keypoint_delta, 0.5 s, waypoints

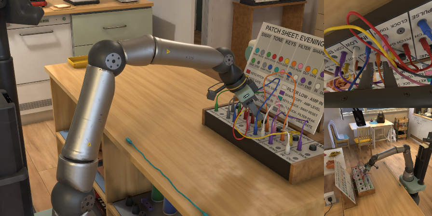R 304 557 1270, 56 83 6, -12 0 99, 18. Base. Camera 677, 0 39 92, 100 0 0

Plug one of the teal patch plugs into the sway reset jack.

R413417491471517501479511501 B500500500
